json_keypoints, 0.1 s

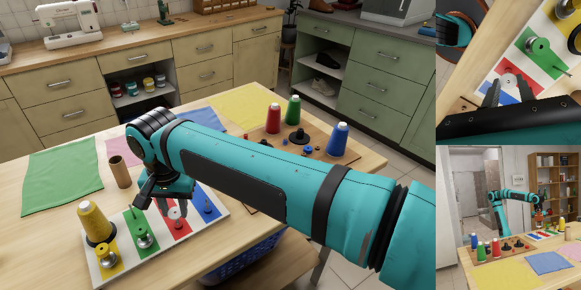R 431 32 76, 0 0 -100, 78 62 0, 35. Camera 68 211 579, 58 -53 -63, -71 -71 -6
{"arm": {"points": [431.0, 31.7, 196.2, 409.5, 14.7, 76.3, 452.4, 48.6, 76.2]}}

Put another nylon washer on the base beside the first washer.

{"arm": {"points": [430.7, 31.9, 190.2, 412.9, 17.8, 70.2, 448.3, 45.8, 70.2]}}
